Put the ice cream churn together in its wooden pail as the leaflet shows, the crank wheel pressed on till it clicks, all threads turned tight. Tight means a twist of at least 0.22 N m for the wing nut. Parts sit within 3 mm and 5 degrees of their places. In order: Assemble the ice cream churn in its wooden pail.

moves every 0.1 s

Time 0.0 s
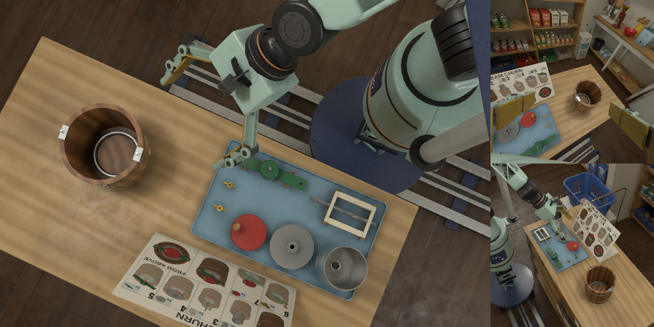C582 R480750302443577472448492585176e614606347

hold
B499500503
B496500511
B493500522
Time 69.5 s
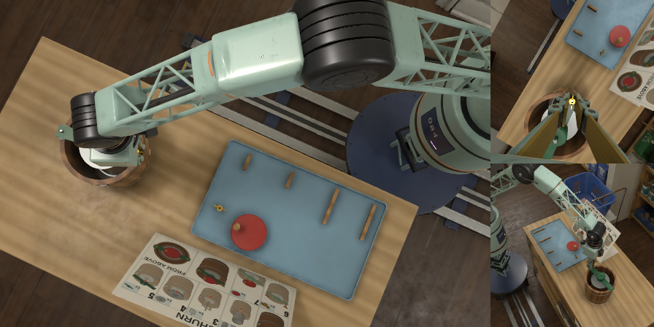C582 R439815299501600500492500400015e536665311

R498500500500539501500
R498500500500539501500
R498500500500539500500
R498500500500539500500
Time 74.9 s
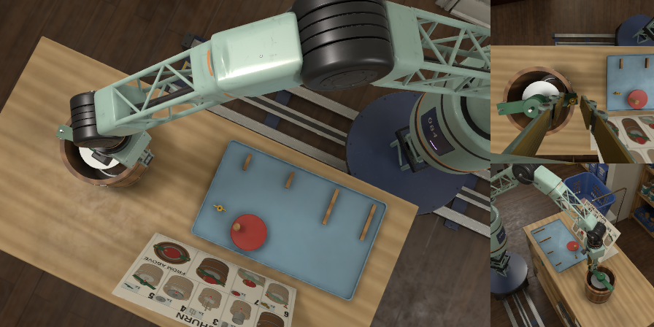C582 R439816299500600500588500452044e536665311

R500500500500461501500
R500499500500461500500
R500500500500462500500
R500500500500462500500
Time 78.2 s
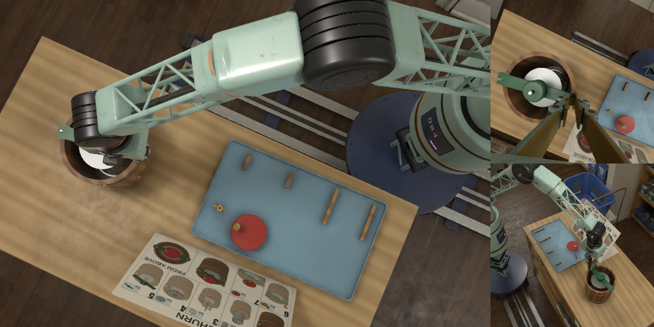C582 R439816299500600500598500478014e537665311

R499500499500539500500
R498500499500539500500
R498500499500539500500
R498500499500539500500
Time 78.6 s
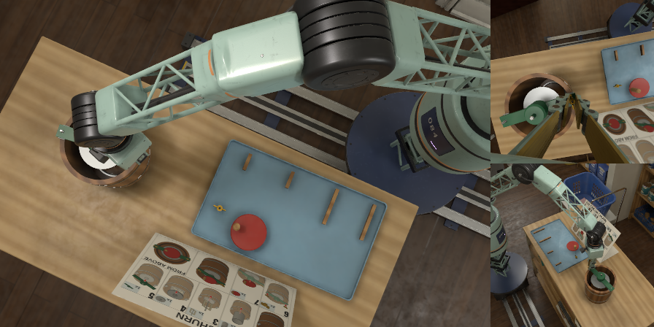C582 R439816299500600500568500427014e537665311

R498500499500539500500
R498500500500539500500
R498500500500539501500
R498500500500539501500
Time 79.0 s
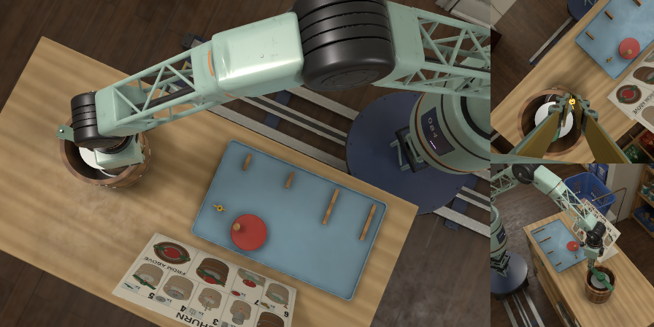C582 R440816298500600500514500401014e537665311

R498500500500539500500
R498500500500539500500
R498500501500539501500
R498500501500539501500
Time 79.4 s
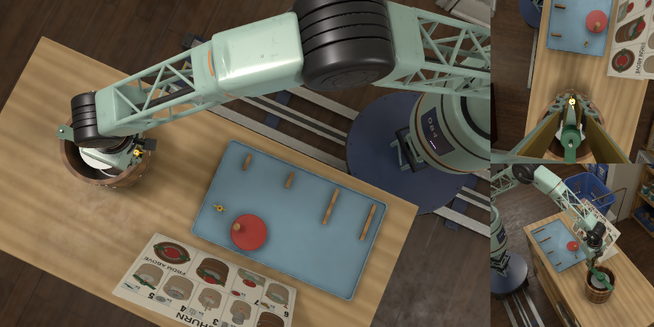C582 R440816298500600500455500411014e537665311

R498500501500539500500
R498500501501539500500
R498500501501539500500
R498500501500539501500
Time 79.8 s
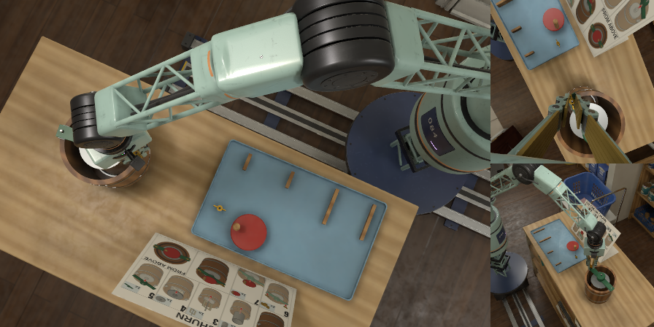C582 R439816298501600500412501453014e536665311

R498500502500539501500
R498500502501539500500
R499500502501539500500
R499500501501539501500
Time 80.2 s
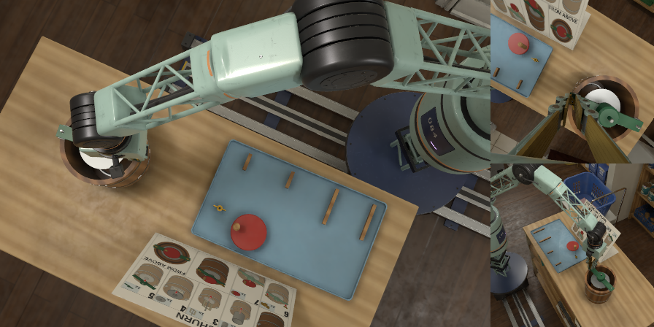C582 R439816298501600500401501512014e536665311

R499500502500539500500
R499500502500539500500
R499500502501539500500
R499500501501539500500
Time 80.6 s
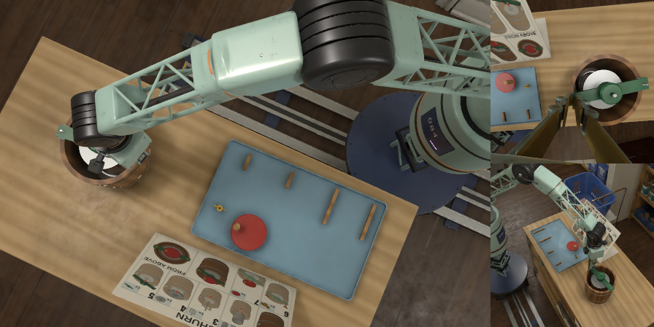C582 R439816298500600499426501567014e536665311

R499500501501539500500
R500500501501535500500
R500500501500523500500
R500500501500511500530
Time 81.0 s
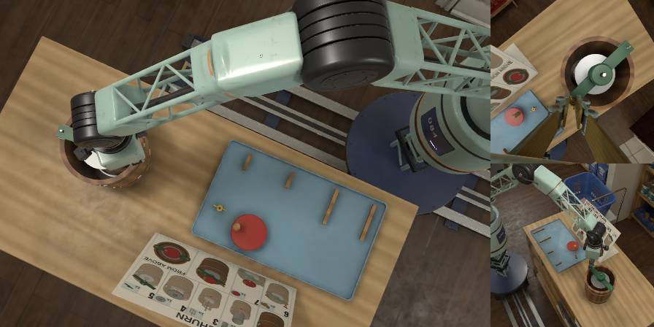C582 R439816298500600500467500594014e536665312

R500500501500505500500
hold
hold
hold
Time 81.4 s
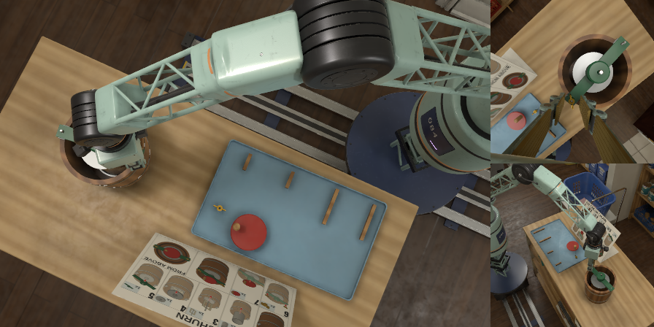C582 R439816299500600499471501596045e536665312

hold
hold
hold
R500500500500483500500
R500499500500467500500
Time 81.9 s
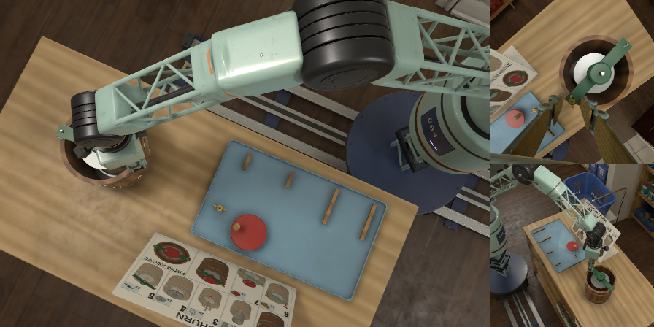C582 R439816299500600500461500592045e536665312

R500500500500461500500
R500500500500461500500
R500500500500461500500
R500500500500461500500
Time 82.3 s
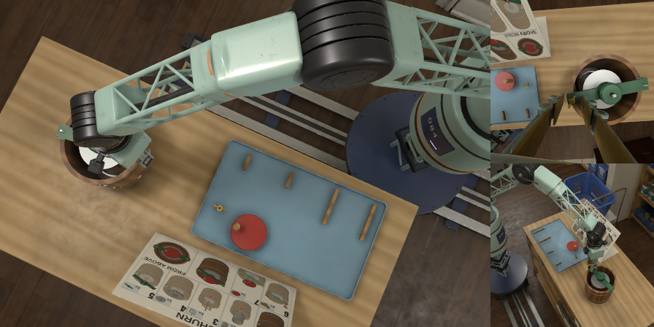C582 R439816299500600500416500554045e536665311

R500500500500462501500
R499500500500462500500
R500499500500461500500
R500501500500461500500
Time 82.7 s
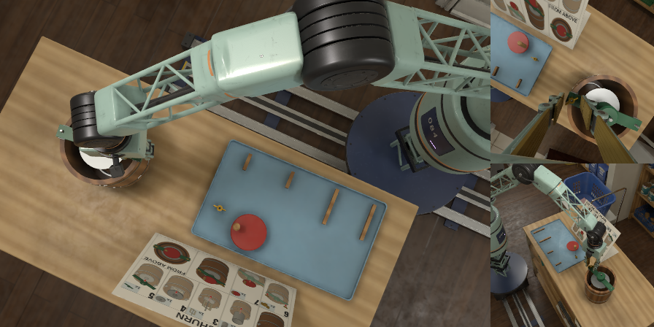C582 R439816299500600500400500496045e536665311

R500500500500462500500
R500500500500462500500
R500500500500461500500
R500500500500461500500
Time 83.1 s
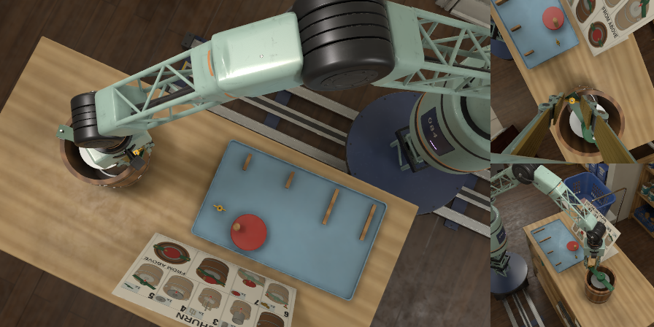C582 R439816299500600500420500440045e536665311

R500500500500462500500
R500500500500462500500
R500499500500461500500
R500500500500462500500
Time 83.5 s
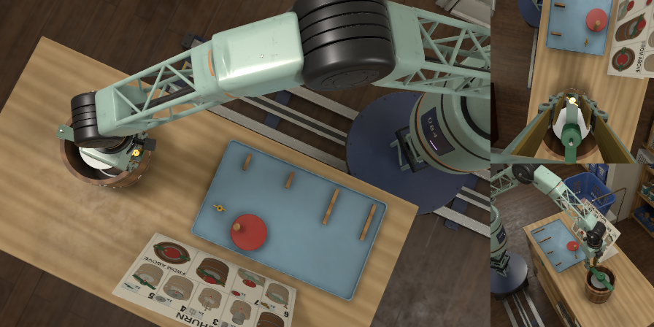C582 R439815299500600500468500405045e537665311

R500500500500462500500
R500500500500461500500
R500500500500461500500
R500500500500462500500
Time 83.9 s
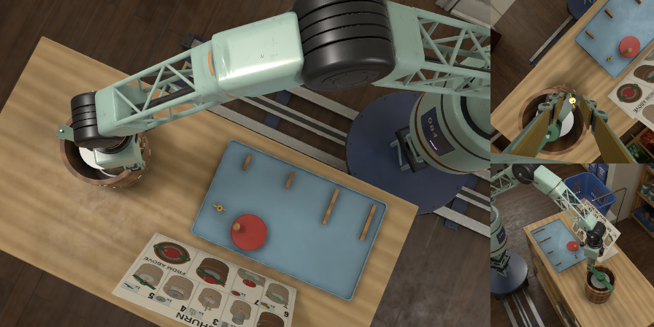C582 R439816299500600500527500404045e537665311

R500500500500462500500
R500500500500462500500
R500500500500461500500
R500500500500461500500
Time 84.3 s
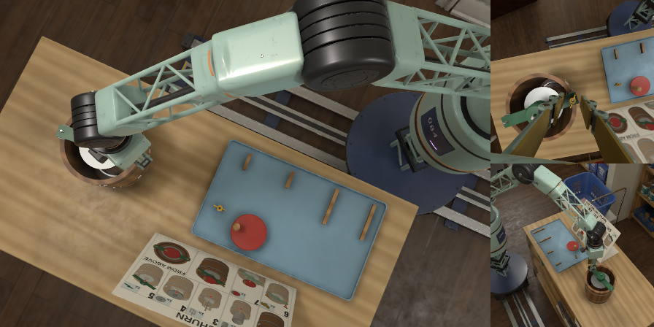C582 R439816299500600500577500436045e537665311

R500500500500462500500
R500500500500462500500
R500500500500461500500
R500500500500461500500
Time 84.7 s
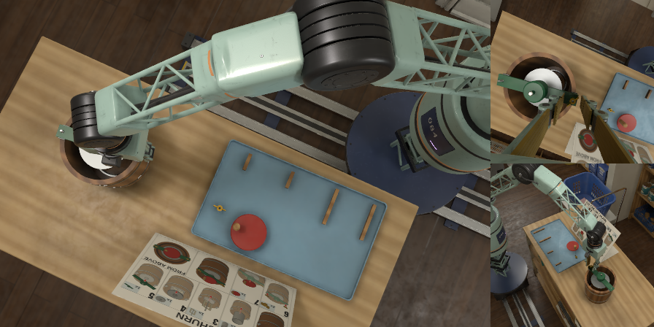C582 R439816299500600500600500491045e536665311

R500500500500462500500
R500500500500462500500
R500500500500461500500
R500500500500462500500
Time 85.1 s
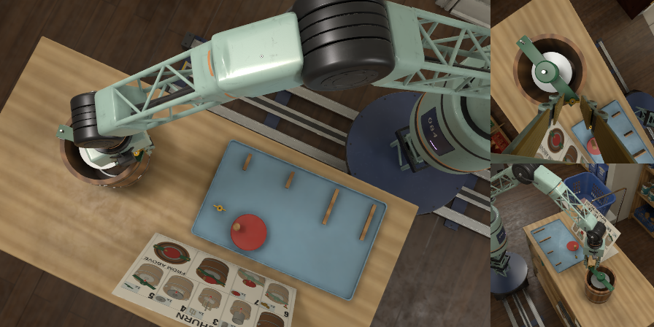C582 R439816299500600500587500549045e536665311

R500500500500462500500
R500500500499461500500
R500500500499461500500
R500500500500462500500
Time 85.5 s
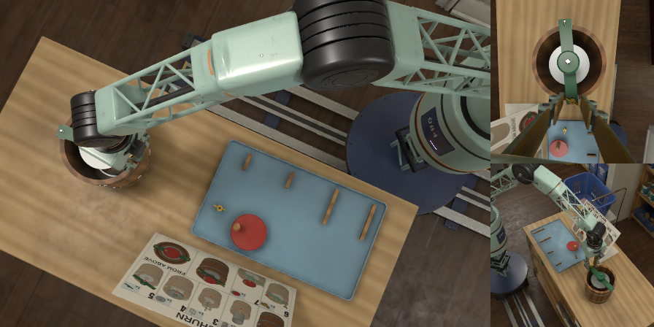C582 R439816299500600500544500590045e536665312

R500500500500464500500
R500500500500475500500
R500500500500487500460
R500500500500495500460
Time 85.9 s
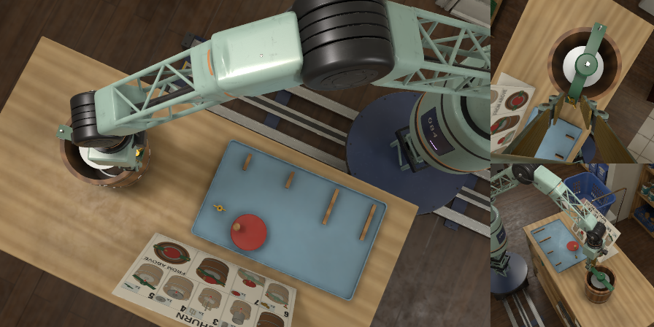C582 R439816299500600500505500600044e536665311

R500500500500499500460
R500500500500500500467
hold
hold
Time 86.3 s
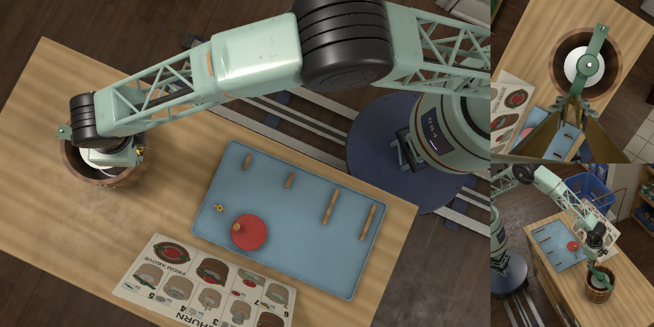C582 R439816299501600500504500600014e536665311

hold
hold
R500500500500517501500
R500500500500533501500
R500500500500538500500
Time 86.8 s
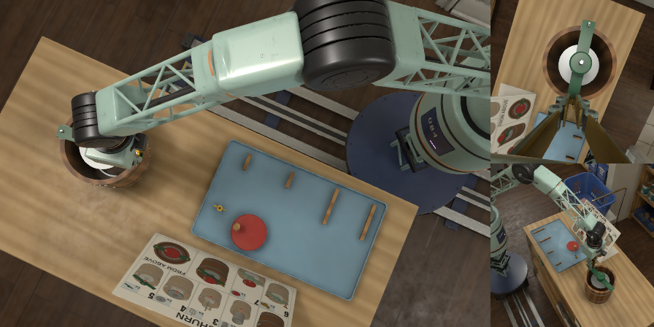C582 R439816299500600500529500596014e537665311

R499500500500539499500
R499500500500539500500
R499500500500539500500
R499500499500538500500
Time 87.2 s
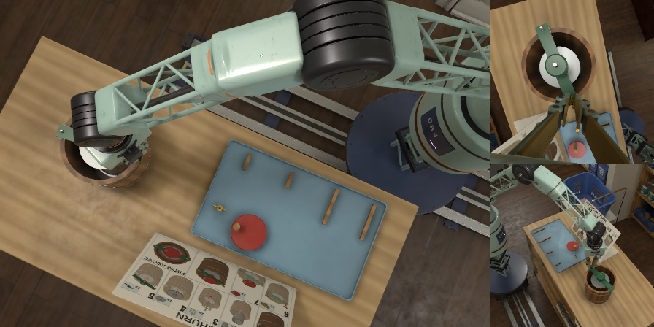C582 R439816299500600500578500562014e536665311

R499500499500538500500
R499500499500539500500
R499500499500539500500
R499500499500539500500
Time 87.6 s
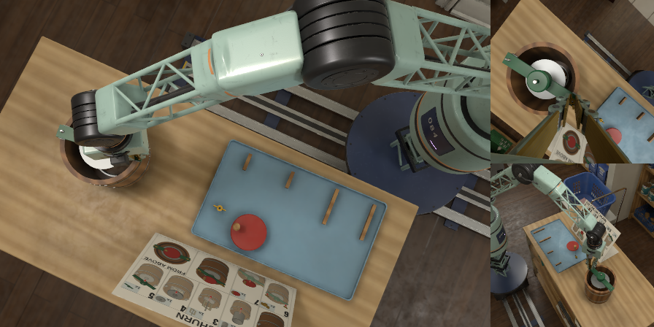C582 R439816299500600500600500507014e536665312

R499500499500539500500
R498500499500538500500
R498500499500538500500
R498500499500539500500
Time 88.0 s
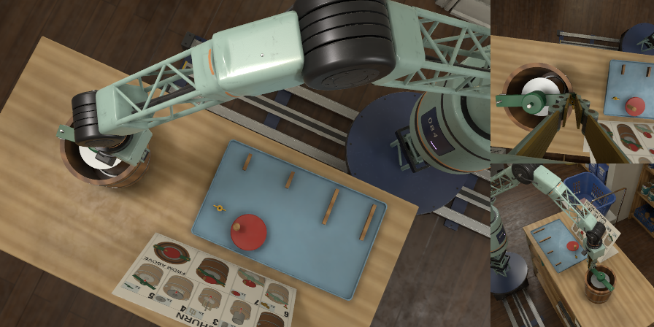C582 R439816299500600500586500449014e537665311

R498500500500539500500
R498500500500539500500
R498500500500538500500
R498500500500538500500
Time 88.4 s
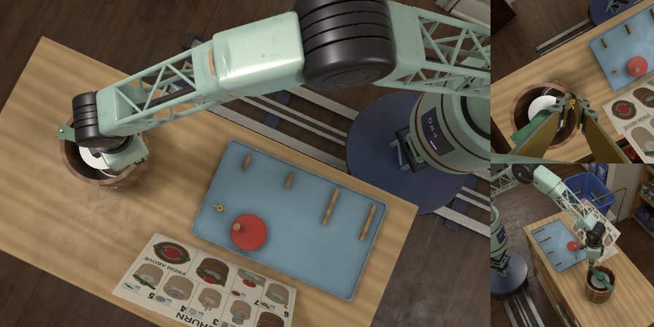C582 R440816298500600500542500409014e537665311

R498499500500539500500
R497499500500539500500
R497499501500539500500
R498500501500539500500
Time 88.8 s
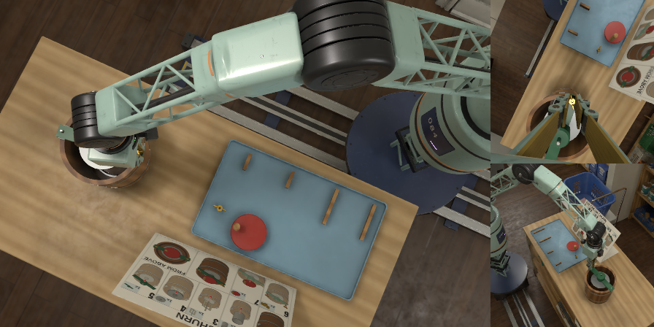C582 R440816298501600500483500401014e536665311

R498500501500538501500
R497499501501538501500
R498499501501539500500
R498499501500539501500
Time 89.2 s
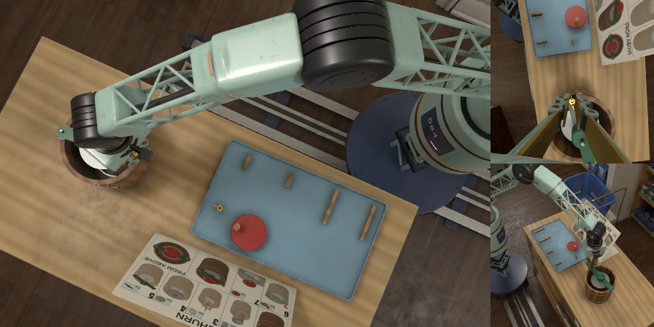C582 R440816298501600500430501428014e536665311

R498499502500538501500
R498499502501538500500
R498499501501539500500
R498499501500539501500
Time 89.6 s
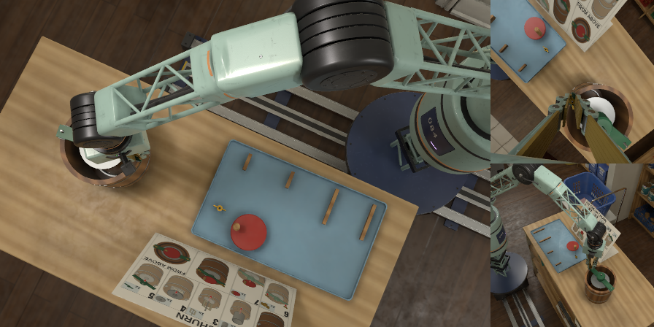C582 R439816298501600500402501481014e536665311

R498499501500538501500
R498499501501538500500
R498499501501539500500
R499499501501539500500
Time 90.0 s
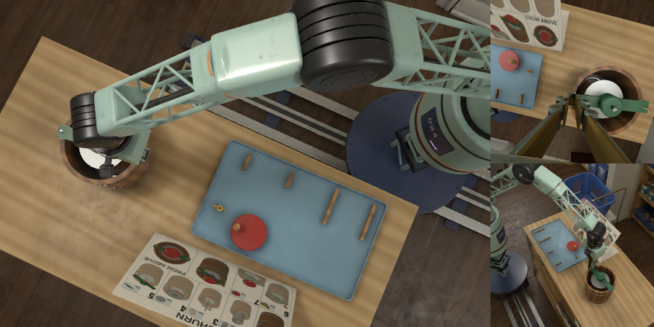C582 R439816298501600500408501540014e536665311

R499499501500538501500
R499499501500538501500
R499499501500539500500
R499499501500537500500
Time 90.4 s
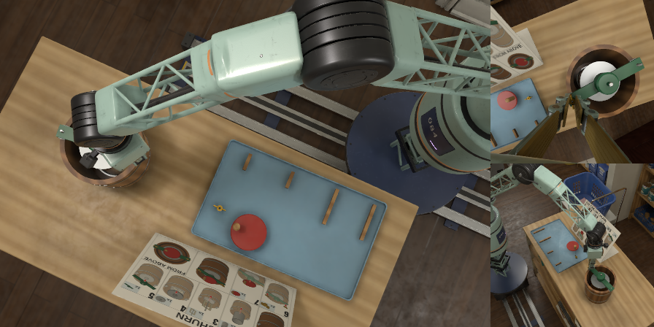C582 R439816298500600500447501585014e536665311

R499499501501525500500
R499499501501513500530
R500499501500506500500
hold
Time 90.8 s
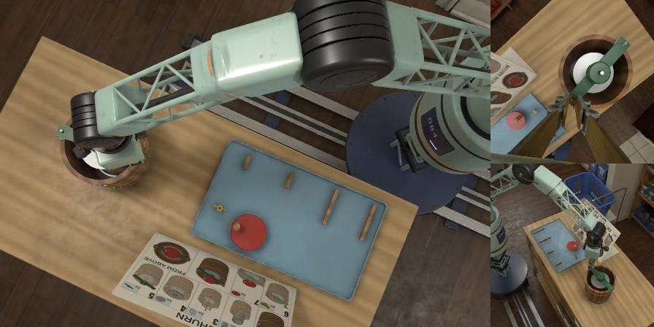C582 R439816299500600500471500596022e536665312

R500500500
hold
hold
hold
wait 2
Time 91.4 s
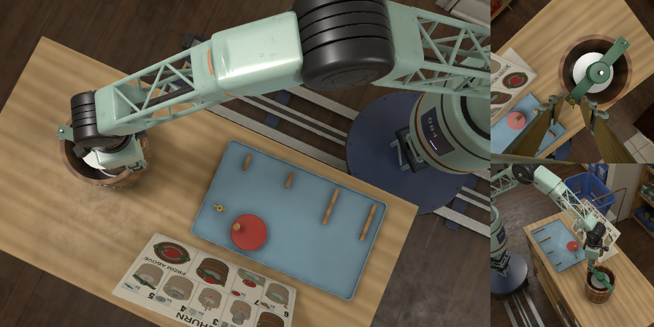C582 R439816299500600500471500596045e536665312

R500500500500484500500
R500500500500467500500
R500500500500461500500
R500500500500461500500
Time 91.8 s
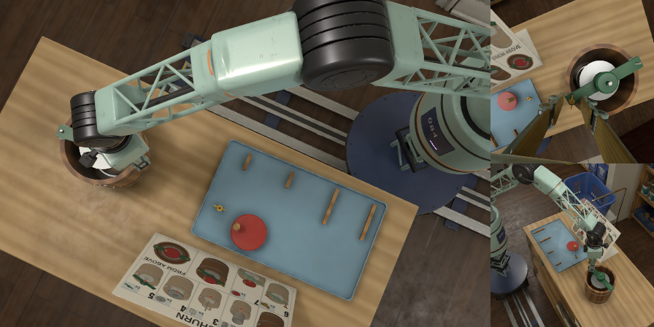C582 R439816299500600500436500576045e536665311

R500500500500461500500
R500500500500461500500
R500500500500462500500
R500500500500462500500
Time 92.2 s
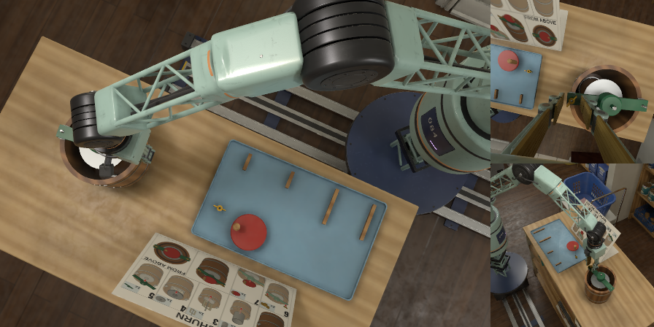C582 R439816299500600500403500526044e536665311

R500500500500461500500
R500500500499462500500
R500500500499462500500
R500500500500461500500
